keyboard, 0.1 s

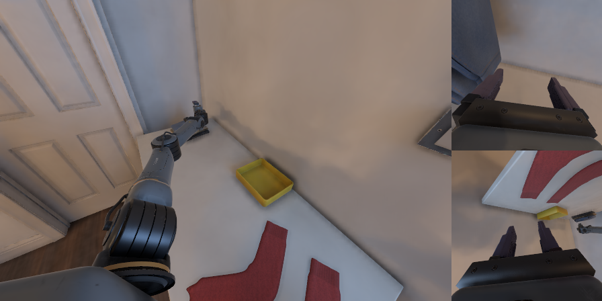R 312 426 -36, 11 57 81, -99 0 13, 46. L -211 423 1007, -34 12 93, -5 -99 12, 94. Base. Head 80 38. Camera 598, 0 62 79, 100 0 0

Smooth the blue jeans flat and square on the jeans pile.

L> d6 w1 e1
